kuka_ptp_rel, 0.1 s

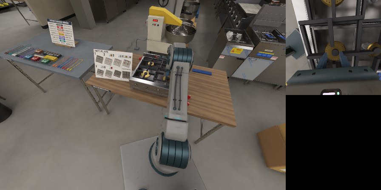R joints 24 58 0 61 1 61 -82, 673 -265 207, 0 1 -100, 85 -52 0, 39. Torso joints 603. Base. Head -14 52. Camera -2 130 848, 60 -15 -79, -24 -97 0

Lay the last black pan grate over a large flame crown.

PTP_REL {A1 0.21, A2 0.11, A3 0.02, A4 0.10, A5 0.00, A6 -0.21, A7 -0.20}
GRIP(53.5)
